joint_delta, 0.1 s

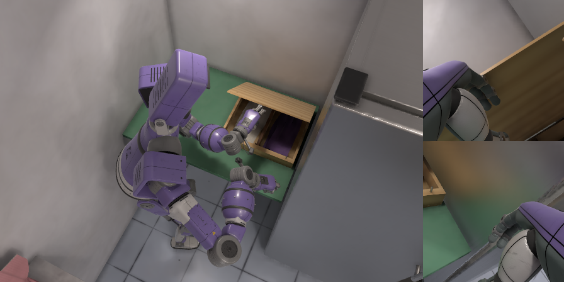R joints 78 53 -85 132 31 -80 79, 406 -127 180, 1 0 -100, 100 6 1, 55, tips 14 11 124, 24 82 125, 6 82 125, -10 40 66. L joints 21 5 -40 120 -78 -101 61, 417 184 243, 44 56 -70, -39 -58 -72, 41, tips 15 -19 124, 24 -74 125, 6 -75 125, -10 -41 66. Torso joints 511. Base. Camera 187 -711 1687, 1 48 -88, 100 -5 -2

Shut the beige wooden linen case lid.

R499500499499499501500500t500500500i500500500m500500500r500500500 L466488469430475497591502t500500500i500500500m500495501r500500500 B500500500
